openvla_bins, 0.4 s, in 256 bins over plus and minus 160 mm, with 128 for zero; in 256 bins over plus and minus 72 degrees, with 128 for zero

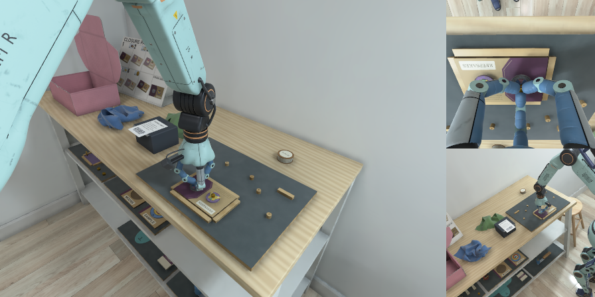R -72 99 669, -4 84 54, -30 -52 80, 5, tips 0 -10 132, 10 6 132, -8 5 132. Base. Camera 483, 3 -84 -54

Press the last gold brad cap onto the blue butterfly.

127 132 130 128 128 128 0 128 128 128 128 128 128 128 128 128 128 128 128
